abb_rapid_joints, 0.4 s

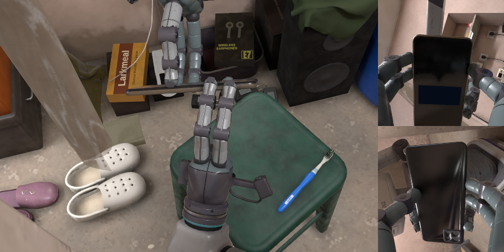R joints 32 72 -21 107 134 -96 95, 429 -314 859, -41 77 -49, 16 -47 -87, 59, tips 0 -36 145, 12 40 147, -12 40 147. L joints 34 -3 -88 80 36 46 -21, 368 -326 857, 25 -75 61, 22 -57 -79, 69, tips 0 44 145, 12 -42 146, -12 -42 146. Torso joints 165. Camera 202 -67 1322, 33 -36 -87, -84 -53 -10
T_ROB_R: MoveAbsJ [32.0,72.5,-21.1,107.2,134.2,-96.2,95.1], vmax, fine, tool0;
T_ROB_R: g_MoveTo 59.2;
T_ROB_R: Set_thumb [0.0,-36.4,145.2];
T_ROB_R: Set_index [11.5,39.7,146.5];
T_ROB_R: Set_middle [-11.5,40.1,146.5];
T_ROB_L: MoveAbsJ [34.1,-2.5,-88.2,80.3,36.1,45.5,-21.3], vmax, fine, tool0;
T_ROB_L: g_MoveTo 69.1;
T_ROB_L: Set_thumb [0.0,43.9,144.8];
T_ROB_L: Set_index [11.5,-42.2,146.3];
T_ROB_L: Set_middle [-11.5,-42.4,146.4];
Set_torso [165.4];

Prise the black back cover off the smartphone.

T_ROB_R: MoveAbsJ [32.1,72.4,-21.1,107.1,134.5,-96.3,95.3], vmax, fine, tool0;
T_ROB_R: g_MoveTo 73.2;
T_ROB_R: Set_thumb [0.0,-36.7,145.1];
T_ROB_R: Set_index [11.5,52.8,145.8];
T_ROB_R: Set_middle [-11.5,51.4,146.1];
T_ROB_L: MoveAbsJ [34.3,-2.8,-88.5,79.7,36.2,46.2,-20.9], vmax, fine, tool0;
T_ROB_L: g_MoveTo 54.5;
T_ROB_L: Set_thumb [0.0,7.4,135.1];
T_ROB_L: Set_index [11.5,-11.1,139.4];
T_ROB_L: Set_middle [-11.5,-12.3,140.5];
